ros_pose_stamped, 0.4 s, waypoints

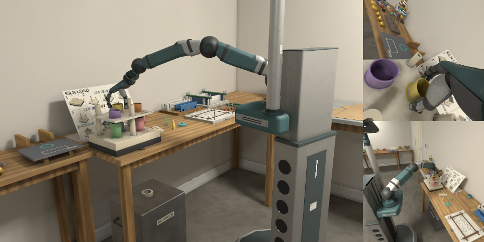R 627 536 999, 6 3 -100, 72 69 6, 68, tips 15 5 124, 21 88 125, 5 88 125. Base. Camera -866 1154 1326, 80 -54 -25, -57 -82 -3
pose: {position: {x: 0.6268, y: 0.5365, z: 0.9992}, orientation: {x: 0.390, y: 0.920, z: 0.024, w: 0.023}}
gripper: {position: 0.0676}
thumb: {thumb_x: 0.0152, thumb_y: 0.0053, thumb_z: 0.1244}
index: {index_x: 0.0208, index_y: 0.0880, index_z: 0.1253}
middle: {middle_x: 0.0045, middle_y: 0.0878, middle_z: 0.1253}
base: {forward: 0.0000, left: 0.0000, turn_left: 0.000}

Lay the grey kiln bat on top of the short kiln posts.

pose: {position: {x: 0.6156, y: 0.5251, z: 1.0406}, orientation: {x: 0.391, y: 0.920, z: 0.023, w: 0.024}}
thumb: {thumb_x: 0.0154, thumb_y: 0.0054, thumb_z: 0.1245}
index: {index_x: 0.0207, index_y: 0.0878, index_z: 0.1254}
middle: {middle_x: 0.0046, middle_y: 0.0879, middle_z: 0.1254}
base: {forward: -0.0002, left: 0.0000, turn_left: 0.000}
